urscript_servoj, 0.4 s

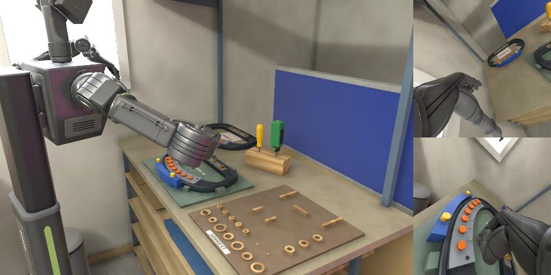R joints 39 67 -65 112 95 -37 -41, 421 -183 86, 2 17 -99, 38 91 16, 0, tips 18 37 68, 14 41 105, 5 37 62, -9 34 56, -19 33 51. L joints -67 78 94 128 86 -80 27, 383 401 367, 0 0 -100, -100 0 0, 81, tips 13 10 103, 18 -89 104, 3 -90 105, -11 -90 102, -24 -88 86. Torso joints 771. Base. Camera -292 -1077 609, 62 71 -33, 75 -66 -2
servoj([0.6749, 1.1623, -1.1274, 1.9550, 1.6607, -0.6496, -0.7179]) # right
rq_move(255) # right
set_thumb([0.018, 0.037, 0.068]) # right
set_index([0.014, 0.041, 0.105]) # right
set_middle([0.005, 0.037, 0.062]) # right
set_ring([-0.009, 0.034, 0.056]) # right
set_little([-0.019, 0.033, 0.051]) # right
servoj([-1.1732, 1.3696, 1.6471, 2.2320, 1.5058, -1.4024, 0.4692]) # left
rq_move(0) # left
set_thumb([0.013, 0.010, 0.103]) # left
set_index([0.018, -0.089, 0.104]) # left
set_middle([0.003, -0.090, 0.105]) # left
set_ring([-0.011, -0.090, 0.102]) # left
set_little([-0.024, -0.088, 0.086]) # left
set_torso([0.771])
set_base([0.000, 0.000, 0.0000])

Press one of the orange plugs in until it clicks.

servoj([0.4772, 1.1900, -1.0328, 1.9061, 2.0438, -0.5407, -1.1375]) # right
set_thumb([0.018, 0.038, 0.068]) # right
set_middle([0.005, 0.036, 0.063]) # right
servoj([-1.1737, 1.3704, 1.6466, 2.2314, 1.5046, -1.4018, 0.4694]) # left
